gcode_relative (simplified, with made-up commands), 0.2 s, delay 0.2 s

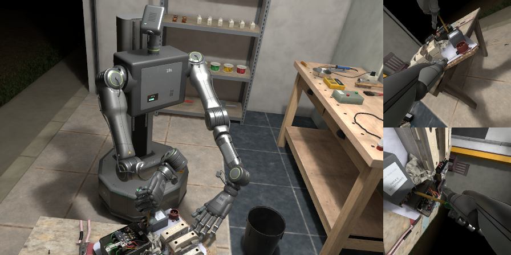R 609 -468 165, -40 -81 -43, 91 -42 -5, 0, tips 79 113 94, 26 53 83, 6 55 74, -15 53 66, -34 51 57. L 749 -156 -3, 2 -7 -100, -10 99 -7, 35, tips 66 -123 88, 32 -170 115, 5 -182 121, -21 -172 116, -48 -146 102. Camera 1314 -894 1015, -61 60 -51, 65 75 10

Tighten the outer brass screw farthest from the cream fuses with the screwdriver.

T1 G91 G1 X-5.1 Y6.2 Z-0.3 A-0.9 B-1.4 C-4.5 S0.0
T2 G91 G1 X0.0 Y-0.1 Z0.0 A0.0 B0.0 C0.0 S20.6
